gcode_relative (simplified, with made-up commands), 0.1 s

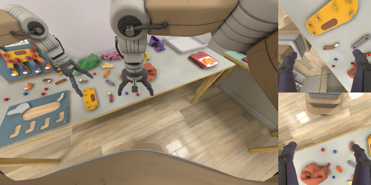R 347 18 207, 0 0 -100, 0 100 0, 126, tips 0 -74 146, 0 74 147. L 446 301 153, -11 -30 -95, 99 -1 -11, 126, tips 0 75 146, 0 -74 147. Base. Head 0 53. Camera 98 2 551, 59 0 -81, 0 -100 0

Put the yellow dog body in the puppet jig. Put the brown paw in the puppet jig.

T2 G91 G1 X6.5 Y14.1 Z6.9 A3.6 B-1.0 C1.6 S126.1
